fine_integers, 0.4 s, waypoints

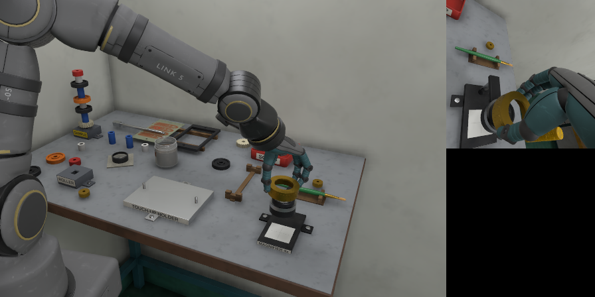R 346 -361 129, 0 0 -100, 62 -79 0, 51, tips 13 6 105, 18 68 105, 3 70 106. Base. Camera -274 -381 505, 87 19 -45, 22 -98 1
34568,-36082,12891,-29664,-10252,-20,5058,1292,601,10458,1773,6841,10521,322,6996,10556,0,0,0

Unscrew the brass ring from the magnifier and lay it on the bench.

33840,-28380,13356,-31193,-3349,81,3447,1495,4220,9654,1667,4574,10127,441,5606,10252,15,-7,0
